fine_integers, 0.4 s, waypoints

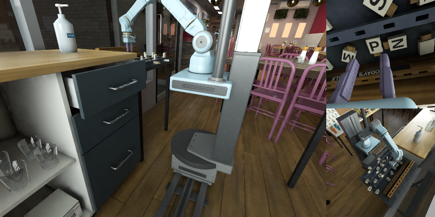R 643 -51 888, -1 0 -100, 2 100 0, 37. Base. Camera -127 988 982, 37 -83 -42, -91 -42 3
64259,-5148,88810,-380,-31292,-54,3699,0,0,0

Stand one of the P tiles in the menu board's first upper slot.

51974,-14865,87876,4015,-31176,95,5705,-1,-4,-1
